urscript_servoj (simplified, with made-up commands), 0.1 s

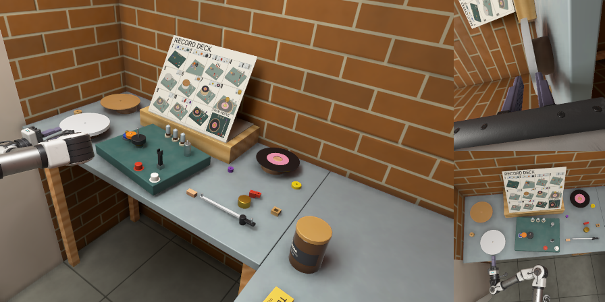R joints 51 88 -116 127 -12 -109 20, 778 -48 55, 86 -51 1, 0 -1 -100, 22. Torso joints 622. Base. Camera -321 -693 719, 85 -1 -52, 4 -100 8
servoj([0.8909, 1.5338, -2.0204, 2.2136, -0.2017, -1.9005, 0.3453])
rq_move(204)
set_torso([0.622])
set_base([0.000, 0.000, 0.0000])

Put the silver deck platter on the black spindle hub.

servoj([0.8850, 1.5245, -2.0399, 2.2049, -0.2107, -1.9032, 0.3586])
set_base([0.000, 0.000, -0.0001])
